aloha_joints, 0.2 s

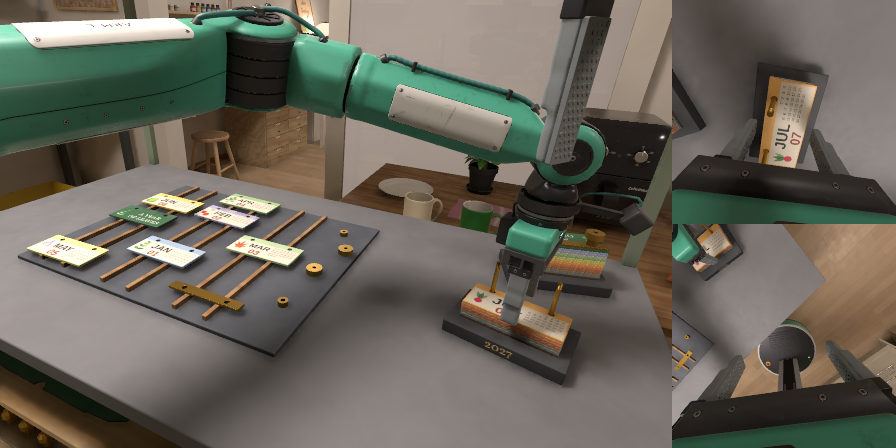R joints 118 27 -90 102 -63 97 -103, 498 -60 334, 0 0 -100, 0 -100 0, 110. L joints 96 20 -107 67 101 -78 -25, 727 124 66, -1 0 -100, -94 -35 1, 72. Torso joints 619. Base. Camera 269 -131 387, 48 76 -43, 86 -51 4
[1.669, 0.344, -1.876, 1.161, 1.770, -1.359, -0.429, 0.65, 2.061, 0.470, -1.570, 1.787, -1.096, 1.690, -1.796, 1.00, 0.619, 0.000, 0.000, 0.000]

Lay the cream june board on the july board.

[1.712, 0.358, -1.858, 1.179, 1.789, -1.402, -0.428, 0.65, 2.062, 0.470, -1.570, 1.788, -1.096, 1.690, -1.795, 1.00, 0.620, 0.000, 0.000, 0.000]
